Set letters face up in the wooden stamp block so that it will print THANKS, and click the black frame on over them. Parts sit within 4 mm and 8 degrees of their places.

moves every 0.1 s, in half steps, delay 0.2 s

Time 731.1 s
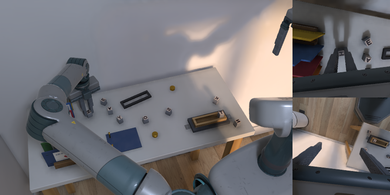C550 R632697475500600500410500457128e697636421 L433768457500600500583501556019e429673376

L578402492500476500500e523430499
L619420489500470500500
L647450486500464500500
L664474484499460498500
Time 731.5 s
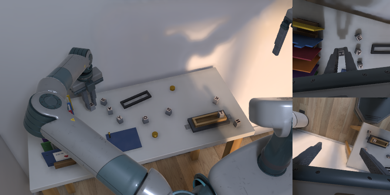C550 R632697475500600500410500457128e697636421 L440754456499600500578500563019e430666374

L668488485499456498500
L670496484499454498500e561454549
L671498482499452498500e571452554
L671498482499450498500
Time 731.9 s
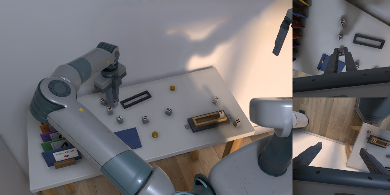C550 R632697476500600499410500457128e697636421 L465750455499600500562501578019e436656378

L671498482499448498500
L672498483499448498500
L672498483499448498500
L672500483499448498500
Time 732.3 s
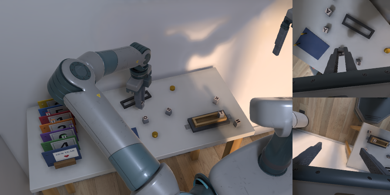C550 R633697476500600500410500457128e697636421 L493750452499600500538501592019e448648386

L670500484500450500500
L670498484502452499500
L669498482502454499500
L671498482501456497500e643472542
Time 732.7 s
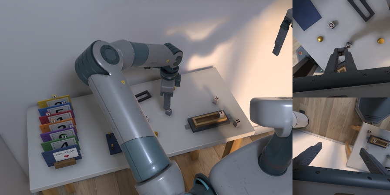C550 R633697476500600500410500457128e697635421 L520750450499600499511501599019e466641396

L669504482499458498500e645482539
L664510486499462498500
L646522488499468498500
L615536490501476497500
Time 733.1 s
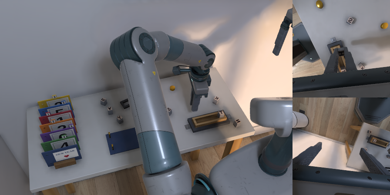C550 R633697475500600500410500457128e697635421 L547750448499600500487500599019e489636403

L576544493501484497500
L541546497
L519536500
L508522499
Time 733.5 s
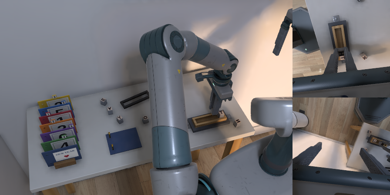C550 R633697476500600500410500457128e697635421 L565756447500600499474500597019e507637408

hold
hold
hold
hold
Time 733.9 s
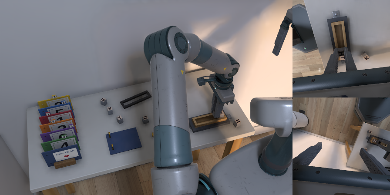C550 R632697476500600500410500457128e697635421 L567760447500600500473500596019e510640410

hold
hold
L497498497
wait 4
L499500498
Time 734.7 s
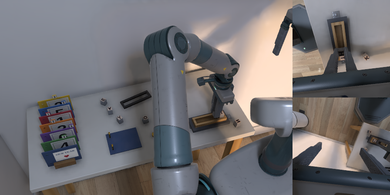C550 R632697476500600500410500457128e697635421 L567760447500600500473500596019e510640410

L504502501
L504506501
L504510501
L502512499
L502512499
L504514499
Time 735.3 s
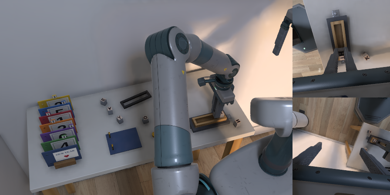C550 R633697476500600500410500457128e697635421 L568761447500600500473500596019e511641410

L504514499
L504514499
hold
L501504497
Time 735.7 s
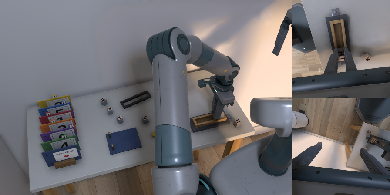C550 R632697476500600500410500457128e697635421 L568764448500600500473500596019e512642411

hold
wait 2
L501500497500500500522
hold
hold
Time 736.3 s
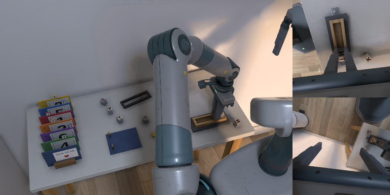C550 R632697475500600500410500457128e697635421 L568765448500600500473500596019e513643412

hold
L497496497
L497476497
L493450498
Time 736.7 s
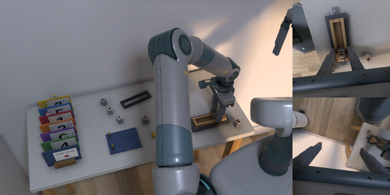C550 R633697476500600500410500457128e697635421 L569765448500600500473500596041e513643412

L461432503
L416430508
L369444513
L340464515
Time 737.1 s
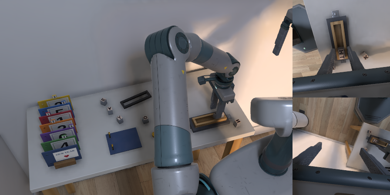C550 R633697476500600500410500457128e697635421 L566758448500600500473500596041e511640410

L326482515
L322492517
L320498517
L320500517
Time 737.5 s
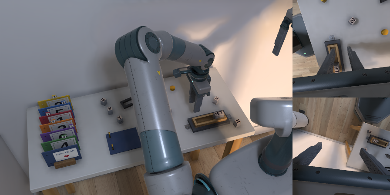C550 R632697476500600500410500457128e697635421 L541752451501600500473500596041e492636404

L318500518
L317498516e383536453
L317498516e374556452
L318498518e369578450
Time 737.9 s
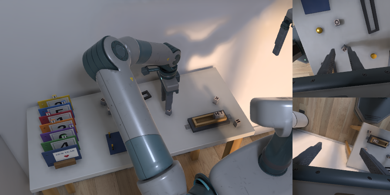C550 R632697476500600500410500457128e697636421 L513752454501600500473501596041e471639397

L318500518e379582450
L318504518e390588451
L326512515e412582458
L338522513
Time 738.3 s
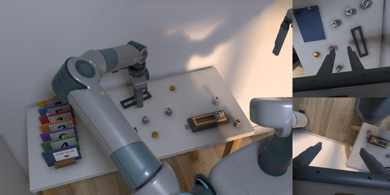C550 R632697475500600500410500457128e697636421 L484752458501600499473501596041e451649389

L376536509
L422546506
L463540502
hold
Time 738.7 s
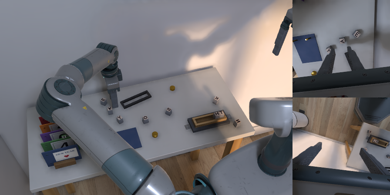C550 R632697475500600500410500457128e698636420 L460756460501600499473501596041e438660382

hold
hold
hold
hold
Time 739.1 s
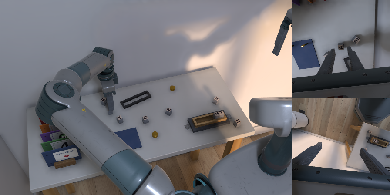C550 R632697476500600500410500457128e698636421 L457760461500600499473501596041e437664383

L499518498
L499536496
L499546496
L499542496
L499528498
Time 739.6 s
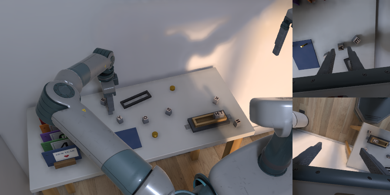C550 R632697475500600500410500457128e697636421 L457762460500600499473501596041e436665383

hold
L499504498
hold
hold
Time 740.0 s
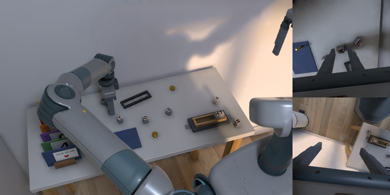C550 R632697476500600500410500457128e697636421 L457768460500600499473501596041e436668384

hold
L499498498500500500460
hold
hold
hold
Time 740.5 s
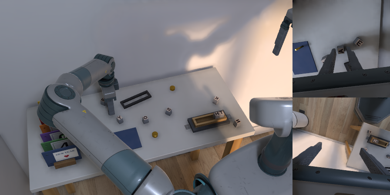C550 R632697476500600500410500457128e697636421 L457768460500600499473501596020e436668384

L499494498
L499474498500504500500
L505448496500510500500
L527418493500534500500
L557402489500560500500
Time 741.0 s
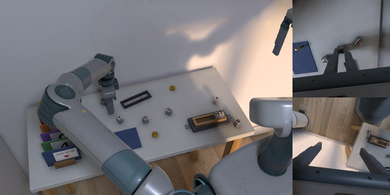C550 R632697476500600500410500457128e697636421 L457767461500600499474501597019e436667384

L596412484500588500500
L626434480500608500500
L644462476500620500500e533480529
L648482475499624498500e538490538
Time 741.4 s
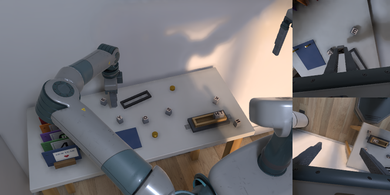C550 R632697475500600500410500457128e697636421 L464754459500600500500500600019e437661382

L644494476499624498500
L638498476499626498500
L634498477499626498500
L632498478499626498500
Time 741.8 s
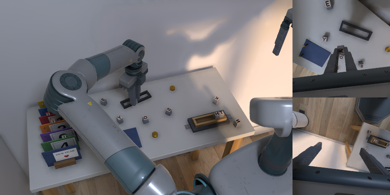C550 R633697476500600499410500457128e697636421 L487750456499600500562501579019e443658387

L632498478499626498500
L634498477499626498500e559512554
L636498477500626500500
L638498476502626499500
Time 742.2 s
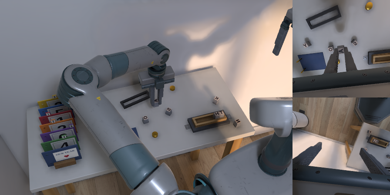C550 R632697476500600500410500457128e697636421 L508750453499600500598501520019e450660395

L642500477501626497500
L648502475499624498500
L652506475499620498500
L651512478500612500500e610526562
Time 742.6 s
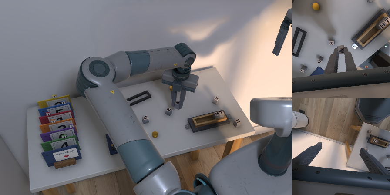C550 R633697476500600500410500457128e697635421 L530750450499600500588501453019e462662404

L629528481499592498500e596532552
L599540485499568498500
L560546490501540497500
L530544496
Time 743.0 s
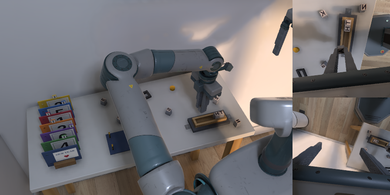C550 R633697476500600500410500457128e697635421 L554752447499600500543500410019e478666414

L512528498
L504516499
L502504499500500500500
hold
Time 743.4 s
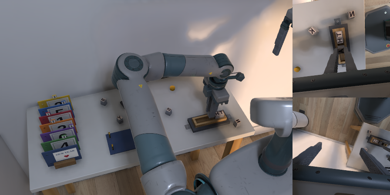C550 R632697476500600500410500457128e697635421 L562759446500600500527500404019e484671417

hold
hold
L501500497
L504502499
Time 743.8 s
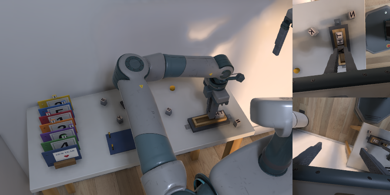C550 R633697476500600500410500457128e697635421 L562760446500600500527500404019e484671418

L508506499
L506508500
L504512499
L501512497
L501514497
